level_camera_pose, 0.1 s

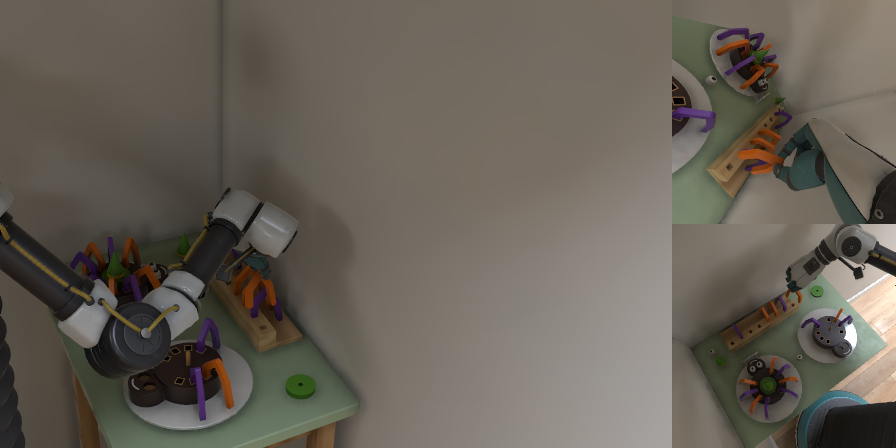R -73 978 1347, 29 91 31, -66 -5 75, 0, tips 15 37 124, 16 57 125, 7 44 68, -10 40 61, -21 40 55. Base. Camera 1156, 4 54 84, 100 -7 0
R482744587529591531434495575000t500500500i500500500m500500500r500500500l500500500 B500500500

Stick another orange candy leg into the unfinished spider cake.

R470739582515591539412494547000t501512496i502489496m500500497r500500497l500500499
